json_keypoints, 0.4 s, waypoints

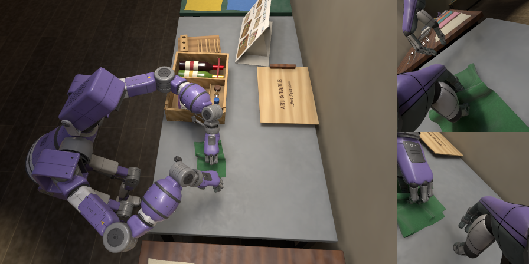R 604 -129 86, -3 -1 -100, 93 36 -4, 30, tips 15 24 124, 21 69 126, 4 69 125, -13 69 122. L 594 45 14, 1 -1 -100, -7 100 -1, 12, tips 16 -38 121, 21 -63 124, 4 -67 124, -13 -69 122. Base. Camera 656 -617 1202, -9 56 -83, 99 9 -4
{"right": {"points": [608.5, -127.9, 205.5, 581.1, -138.1, 86.4, 627.6, -120.1, 84.6], "thumb": [14.6, 24.3, 124.0], "index": [21.1, 69.5, 125.6], "middle": [3.6, 69.0, 125.3], "ring": [-12.5, 69.4, 122.0]}, "left": {"points": [593.3, 46.1, 134.1, 593.0, 60.6, 13.9, 595.1, 28.5, 14.3], "thumb": [16.5, -38.2, 121.1], "index": [20.6, -63.1, 123.8], "middle": [4.3, -67.4, 124.1], "ring": [-12.8, -68.8, 121.9]}, "base": [0.0, 0.0, 0.000]}

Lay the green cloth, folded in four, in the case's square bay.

{"right": {"points": [608.7, -127.8, 205.3, 581.1, -138.1, 86.3, 628.0, -120.0, 84.4], "thumb": [14.8, 24.0, 124.0], "index": [21.0, 69.7, 125.5], "middle": [3.6, 69.1, 125.3], "ring": [-12.5, 69.0, 122.0]}, "left": {"points": [593.5, 46.3, 132.9, 591.7, 82.3, 12.5, 596.5, 7.9, 13.3], "thumb": [14.8, -10.1, 124.2], "index": [20.7, -82.7, 125.2], "middle": [4.3, -82.9, 125.3], "ring": [-12.8, -82.5, 122.0]}}
